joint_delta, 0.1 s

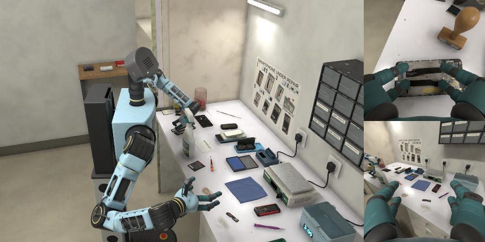R joints -32 24 71 127 124 -89 38, 302 -373 290, 66 72 -21, 73 -68 -2, 99, tips 19 -57 132, 19 58 132, -19 58 132, -19 -58 132. L joints 49 92 -85 117 -123 88 65, 257 517 19, -28 48 -83, 87 50 0, 52, tips 19 34 117, 19 -34 117, -19 -35 118, -19 35 118. Torso joints 653. Base. Camera 187 -1252 1087, 4 86 -50, 100 -4 0

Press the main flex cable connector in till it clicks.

R493512439556406582547485t500510499i500490499m500490499r500510499 L523540533543528545478499t500500500i500500500m500499500r500502501 B500500500
